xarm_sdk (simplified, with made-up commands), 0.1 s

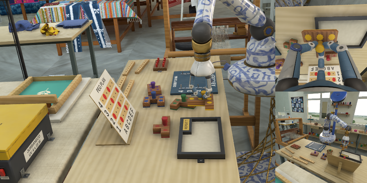R 441 318 136, 0 -1 -100, 73 68 0, 11, tips 0 -18 145, 10 6 144, -10 6 144. Base. Camera 785 1532 727, -7 -91 -40, -99 12 -10
arm.set_servo_cartesian([441.4, 317.5, 136.1, -179.8, 0.4, 132.8])
arm.set_gripper_position(68)
arm.move_thumb(0.0, -17.9, 144.8)
arm.move_index(10.1, 6.1, 144.5)
arm.move_middle(-9.7, 5.9, 144.1)
base.move(0.0, 0.0, 0.0)

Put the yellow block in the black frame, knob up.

arm.set_servo_cartesian([441.4, 317.3, 136.7, -179.9, 0.4, 132.8])
arm.set_gripper_position(98)
arm.move_thumb(0.0, 7.2, 129.8)
arm.move_index(-16.1, -13.5, 120.5)
arm.move_middle(16.4, -11.9, 121.2)
base.move(3.2, 14.6, 0.0)
